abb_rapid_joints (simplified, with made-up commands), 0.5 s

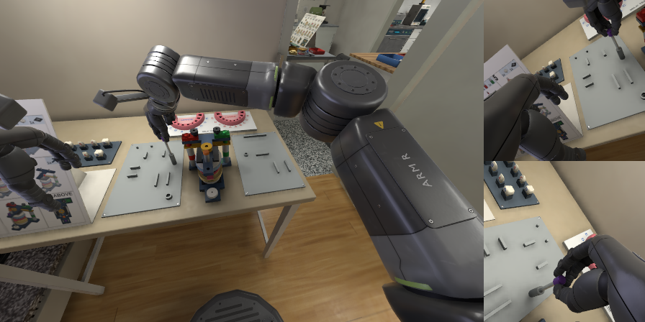R joints 118 3 -96 72 83 -62 45, 591 123 945, 0 0 -100, 87 50 0, 4, tips 15 37 124, 24 59 125, 6 52 124, -10 40 61, -21 39 55. L joints 146 66 -100 135 89 -92 76, 394 248 1013, 1 0 -100, -99 -17 -1, 74, tips 15 -2 124, 24 -91 126, 7 -92 125, -10 -40 66, -21 -39 59. Torso joints 170. Base. Camera 171 -16 1250, 67 -16 -72, -20 -98 4
T_ROB_R: MoveAbsJ [117.5,2.6,-96.2,71.8,83.0,-62.0,44.6], v10, fine, tool0;
T_ROB_R: g_MoveTo 3.5;
T_ROB_R: Set_thumb [15.0,37.3,123.6];
T_ROB_R: Set_index [24.2,59.2,125.4];
T_ROB_R: Set_middle [5.6,52.5,123.9];
T_ROB_R: Set_ring [-9.6,39.7,60.5];
T_ROB_R: Set_little [-20.9,39.3,54.7];
T_ROB_L: MoveAbsJ [146.5,66.4,-99.7,134.7,89.2,-91.9,75.8], v10, fine, tool0;
T_ROB_L: g_MoveTo 74.4;
T_ROB_L: Set_thumb [15.2,-2.0,124.5];
T_ROB_L: Set_index [23.9,-91.3,125.6];
T_ROB_L: Set_middle [6.7,-91.6,125.4];
T_ROB_L: Set_ring [-9.6,-40.0,66.1];
T_ROB_L: Set_little [-21.2,-39.1,59.2];
Set_torso [169.5];
Set_base [0.0,0.0,0.0];

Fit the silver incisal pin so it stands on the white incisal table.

T_ROB_R: MoveAbsJ [121.4,2.0,-94.8,69.1,87.3,-64.5,41.6], v80, fine, tool0;
T_ROB_R: g_MoveTo 0.0;
T_ROB_R: Set_thumb [16.1,46.7,120.6];
T_ROB_R: Set_index [22.2,51.2,122.4];
T_ROB_R: Set_middle [5.6,51.1,123.1];
T_ROB_R: Set_ring [-10.5,41.4,56.1];
T_ROB_R: Set_little [-21.3,41.1,50.9];
T_ROB_L: MoveAbsJ [146.7,66.4,-99.5,134.7,89.4,-92.1,75.7], v10, fine, tool0;
T_ROB_L: g_MoveTo 74.7;
T_ROB_L: Set_thumb [15.2,-1.6,124.5];
T_ROB_L: Set_index [23.9,-91.4,125.5];
T_ROB_L: Set_middle [6.7,-91.8,125.4];
T_ROB_L: Set_ring [-9.7,-40.0,66.2];
T_ROB_L: Set_little [-21.0,-39.1,59.2];
Set_torso [168.5];
Set_base [0.1,0.0,0.0];
